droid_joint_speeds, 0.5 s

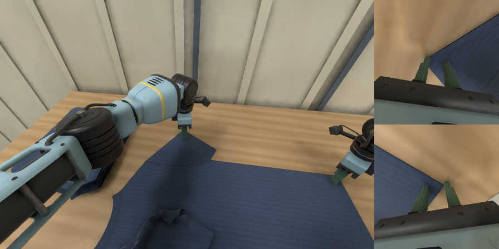R joints -39 137 27 83 -61 50 -26, 543 -420 837, 0 -1 -100, 71 -70 1, 33. L joints 104 1 -81 32 76 -85 -47, 663 94 837, 0 0 -100, -98 -21 0, 30. Torso joints 415. Base. Head 8 43. Camera 191 12 1328, 72 11 -68, 15 -99 0

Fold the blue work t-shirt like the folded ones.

[-0.03, 0.01, 0.01, -0.02, 0.01, -0.01, -0.01, 0.72, -0.01, -0.04, 0.00, -0.08, -0.01, 0.02, -0.04, 0.73, -0.001, 0.000, 0.000, 0.000, 0.00, 0.00]
